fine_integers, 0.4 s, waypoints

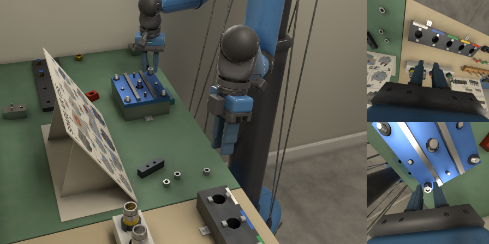R 244 -153 952, 0 0 -100, 86 -51 0, 27. L 366 483 1103, 20 18 -96, -2 98 18, 24. Base. Camera 829 1117 1711, -41 -71 -58, -88 47 4
24407,-15271,95170,-27229,-15599,-36,2717,36597,48319,110349,-21,29313,2686,2418,0,0,0

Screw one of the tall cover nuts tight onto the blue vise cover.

24330,-15264,95128,-17414,-26174,-80,2717,36567,48299,110346,-21,29315,2684,2400,43,2,3
